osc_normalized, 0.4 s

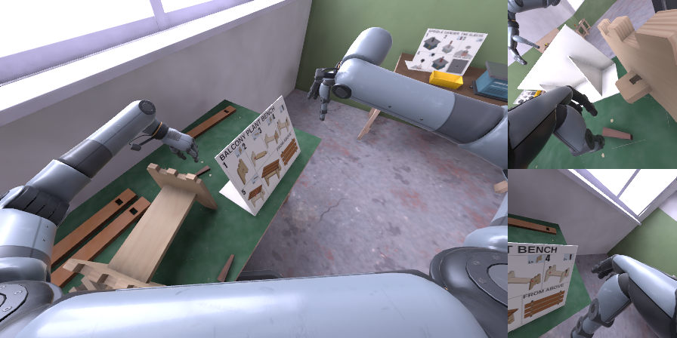R 628 -250 1102, 1 0 -100, 100 0 1, 96, tips 17 -13 122, 29 106 123, 6 107 125, -18 107 121. L 589 235 902, 10 -8 -99, 20 98 -6, 23, tips 17 -19 123, 26 -73 125, 6 -44 75, -13 -40 67. Base. Camera 123 -4 1442, 59 -3 -81, -6 -100 0

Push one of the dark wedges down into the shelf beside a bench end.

[0.000, 0.000, 0.000, 0.000, 0.000, 0.000, -1.00, 0.000, 0.000, 0.000, 0.000, 0.000, 0.000, 0.000, 0.000, 0.000, 0.000, 0.000, 0.000, -0.038, -0.013, -0.206, 0.005, -0.039, -0.452, 0.53, 0.000, 0.000, 0.000, 0.000, 0.000, 0.000, 0.000, 0.000, 0.000, 0.000, 0.000, 0.000, 0.000, 0.000, 0.000]
